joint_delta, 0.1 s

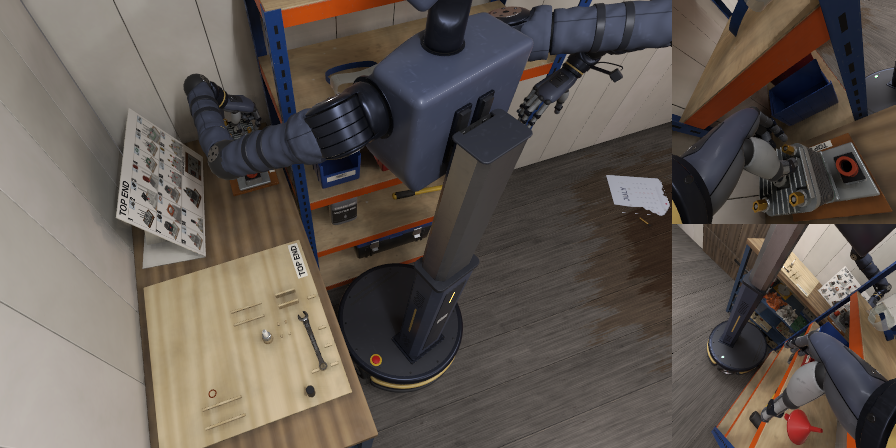R joints 72 143 -118 115 124 -70 -132, 17 -467 242, 0 0 -100, 13 99 0, 96, tips 15 -12 123, 21 106 124, 4 106 125, -13 107 122, -28 104 102. L joints 49 32 -43 61 87 -86 -85, 571 227 186, 0 0 -100, 13 99 0, 17, tips 15 -24 125, 15 -69 126, 7 -43 74, -10 -40 66, -21 -39 60. Torso joints 932. Base. Camera -420 559 1135, 47 -30 -83, -58 -81 -4

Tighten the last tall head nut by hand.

Rt500500500i500500500m500500500 L496503503508499507513500t500500500i500500500m500500500r500500500l500500500 B500500500
